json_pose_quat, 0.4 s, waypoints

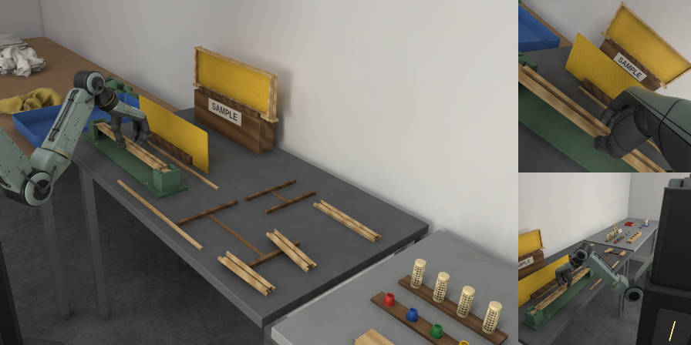R -17 565 72, 0 0 -100, 15 99 0, 21, tips 20 34 149, 28 74 150, 6 75 149, -16 73 146. Base. Camera 1278 -399 779, -55 70 -46, 77 63 4
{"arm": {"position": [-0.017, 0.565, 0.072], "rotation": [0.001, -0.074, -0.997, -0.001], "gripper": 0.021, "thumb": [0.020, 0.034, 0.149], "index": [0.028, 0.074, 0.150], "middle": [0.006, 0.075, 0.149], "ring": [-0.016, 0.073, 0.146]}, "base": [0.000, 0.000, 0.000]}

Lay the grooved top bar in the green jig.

{"arm": {"position": [-0.017, 0.564, 0.042], "gripper": 0.007, "thumb": [0.020, 0.062, 0.140], "index": [0.027, 0.056, 0.144], "middle": [0.005, 0.069, 0.147], "ring": [-0.016, 0.069, 0.144]}}
